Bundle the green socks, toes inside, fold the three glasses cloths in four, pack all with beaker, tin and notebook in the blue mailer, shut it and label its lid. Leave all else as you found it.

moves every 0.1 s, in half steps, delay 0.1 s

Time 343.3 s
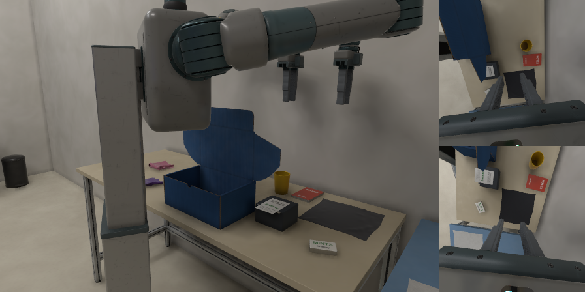C513 R617521504499600500566500575041e604462420 L577521539500600500566500575041e518437598

B532459499
B527465499
B522472499
B517479499
B511487499
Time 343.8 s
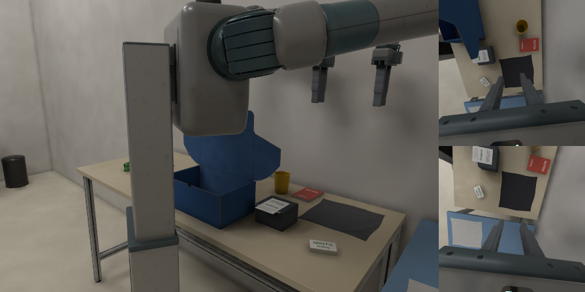C513 R636521491499600500566500575041e623462407 L597521525500600500567500575041e537436586

B505495499
hold
hold
hold
hold
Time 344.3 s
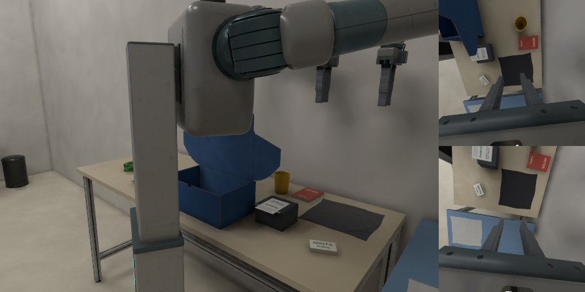C513 R636521491500600500566500575041e624462406 L597521526500600500567500574041e539437585

hold
hold
hold
hold
hold
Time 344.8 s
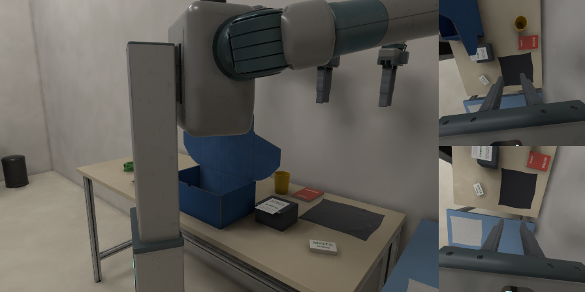C513 R637521490499600500566500575041e624462406 L598521525500600500567500574041e539437585

hold
hold
R500518498 L500518498
R500542498 L500542498
R502576498 L500574500
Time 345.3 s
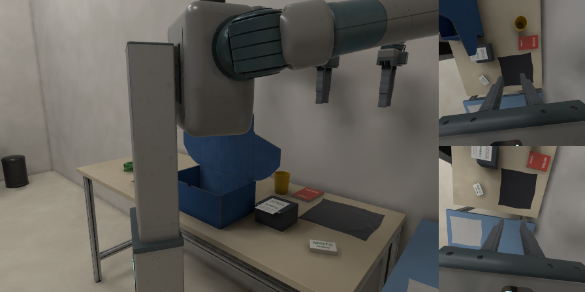C513 R637524490499600500566500575041e625464406 L598524525500600500567500574041e540438585

R504598501 L502598500e530550502
R504616503 L504616501e536558501
R504622501 L504622501e538564500
R504624501 L504624501e538570500
R504624501 L502624500e537574497
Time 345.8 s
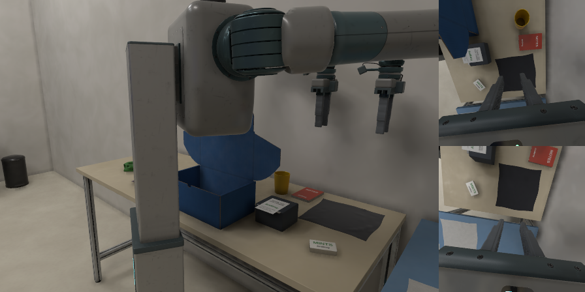C513 R639549491499600500566501575041e626478407 L599549526499600500567500574041e547451586

R504624501 L502624500e535574495
R504624501500500498500 L504622501
R504624501e494570515 L504622501
R504624501e491570519 L504624503
R506624503e487572518 L504624503
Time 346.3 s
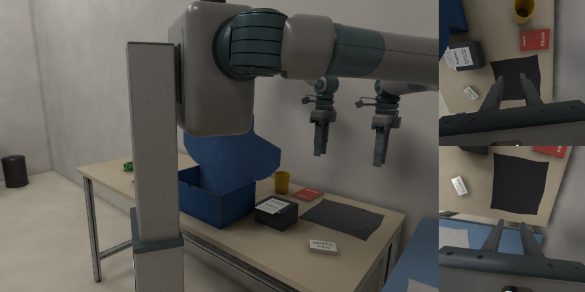C513 R640578492500600500566501575041e626494409 L601578527499600500567500574041e555468584

R506624503e485576522 L504624503e522600491
R506622503e482576526 L506624503e511614494
R506624503e478576527 L505624505e509612491
R504622503 L505624505e513600482
R502622502 L504622503e514590476
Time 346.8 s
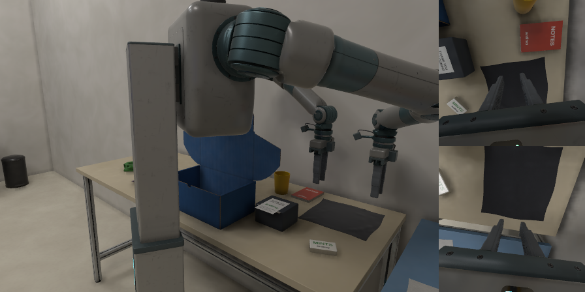C513 R641606493499600500566501575041e622511414 L602606528499600500567501574041e558490582

R500616498 L500616500e512584473
R500606498 L498606498e512578469
R498584498 L498584498e505564477
R498560500 L498560498e498556486
R498532498 L498532500e493540495
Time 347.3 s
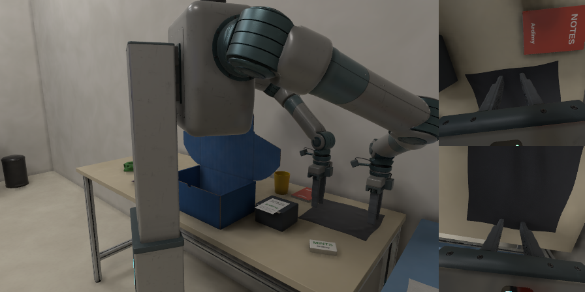C513 R642628493499600500566501575041e616524420 L602628528499600500567500574041e560506577

hold
hold
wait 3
L498498498
R498496498 L499498496
hold
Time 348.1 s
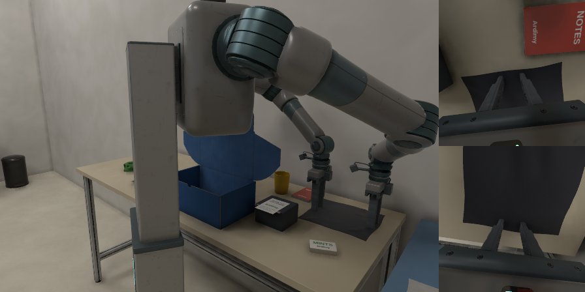C513 R642630493500600500566500575041e615525421 L602630528500600500567500574041e559508577

hold
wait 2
R498500498 L498500500
R498502498 L498502500
R498506498 L498504498
R498506498 L498506498
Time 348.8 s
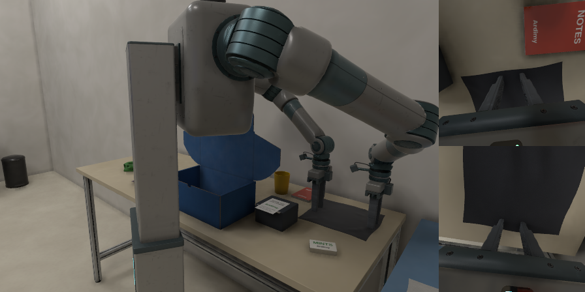C513 R642631493500600500566500575041e615526421 L602631528500600500567500574041e559509577

R498506498500500500497 L498506498500500500497
R498506498500500500496
hold
R498506498500500500503 L498504500
hold
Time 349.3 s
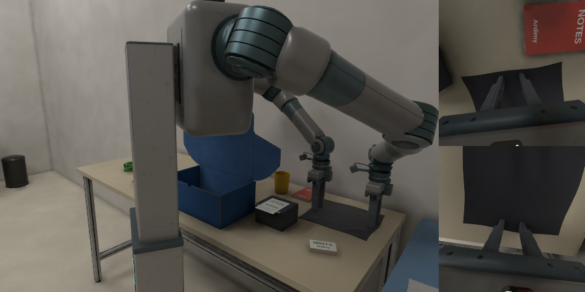C513 R642631493500600500566500575037e614526421 L602631528500600500567500574038e559509577

R498506498500500500495 L498504500500498500497
hold
R498504498
hold
R498504498502500500497 L498504498500500500497
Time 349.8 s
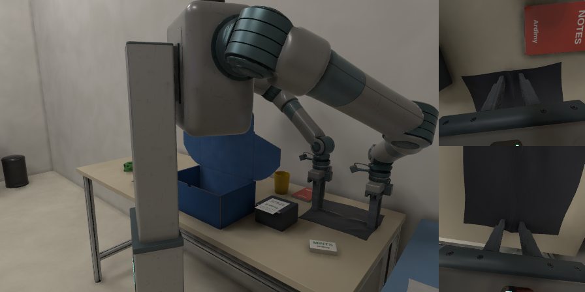C513 R642631493500600500567500575035e614526421 L603631528500600500566500575035e559509577

hold
R497504495500500500496 L498502498500500500496
hold
R498506498500500500496 L498504500500500500496
hold
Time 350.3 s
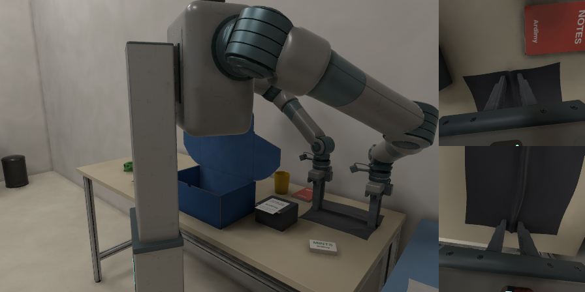C513 R642631493500600500567500575024e615526421 L603631528500600500566500575025e559509577

R498504498500500500497 L498504500500500500496
hold
R496504497500500500496 L498504500500500500497
hold
R497506495500500500496 L496504497500500500496
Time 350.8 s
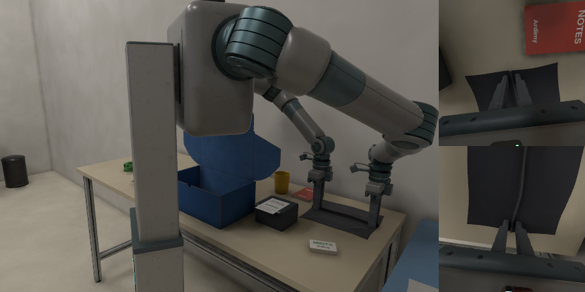C513 R642631493500600500567500575018e615526421 L603631528500600500566500575018e559509577

hold
R499504496500500500496 L498502498500500500496
L498504500
R498506498502500500497 L498504500500500500497
hold
